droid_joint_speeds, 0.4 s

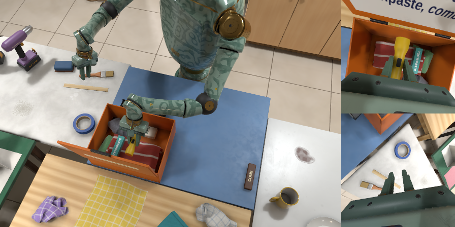R joints 51 26 -40 93 80 -116 -19, 559 -175 210, 33 11 -94, 93 11 34, 22. L joints 53 24 -47 82 67 -117 106, 584 229 168, 32 20 -93, 53 -85 0, 26. Torso joints 410. Base. Camera 774 737 1368, -29 -37 -88, -76 65 -2

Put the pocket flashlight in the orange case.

[0.00, 0.00, 0.00, 0.00, 0.00, 0.00, 0.00, 0.80, 0.04, -0.22, -0.11, -0.43, -0.27, 0.37, -0.16, 0.81, 0.000, 0.000, 0.000, 0.000]
